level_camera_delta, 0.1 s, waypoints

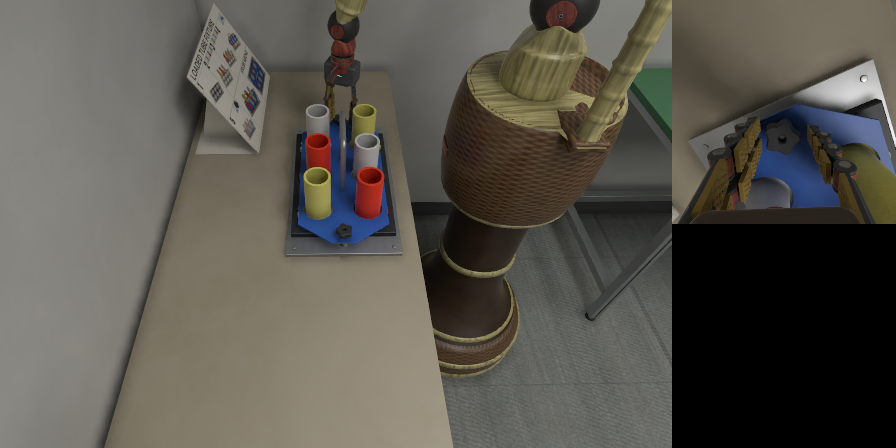R 21 818 1102, -1 100 -1, 94 1 -35, 54. Base. Camera 895, 1 77 64, 100 -1 0

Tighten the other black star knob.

R499500501500442500500 B500500500
